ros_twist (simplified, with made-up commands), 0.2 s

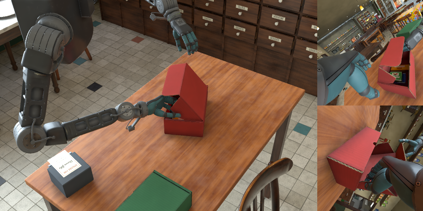R 453 -109 913, 97 -12 -23, 13 99 2, 0, tips 17 36 124, 23 49 125, 4 52 124, -13 53 122. L 449 173 1030, 22 -22 -95, -61 73 -31, 70, tips 15 -5 124, 21 -90 125, 4 -89 125, -13 -90 121. Base. Camera 597 -1230 1914, -15 75 -65, 99 16 -5

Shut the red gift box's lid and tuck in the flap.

right_twist: {linear: {x: 0.000, y: 0.000, z: 0.000}, angular: {x: 0.00, y: 0.00, z: 0.00}}
right_gripper: {position: 0.000}
right_thumb: {thumb_x: -0.003, thumb_y: 0.018, thumb_z: -0.009}
right_index: {index_x: 0.000, index_y: 0.000, index_z: 0.000}
right_middle: {middle_x: 0.000, middle_y: 0.000, middle_z: 0.000}
right_ring: {ring_x: 0.005, ring_y: -0.024, ring_z: -0.010}
left_twist: {linear: {x: 0.007, y: -0.131, z: 0.047}, angular: {x: 0.25, y: 0.60, z: 0.84}}
left_gripper: {position: 0.069}
left_thumb: {thumb_x: 0.000, thumb_y: 0.000, thumb_z: 0.000}
left_index: {index_x: 0.000, index_y: 0.000, index_z: 0.000}
left_middle: {middle_x: 0.000, middle_y: 0.000, middle_z: 0.000}
left_ring: {ring_x: 0.000, ring_y: 0.000, ring_z: 0.000}
cmd_vel: {linear: {x: 0.000, y: 0.000}, angular: {z: 0.00}}
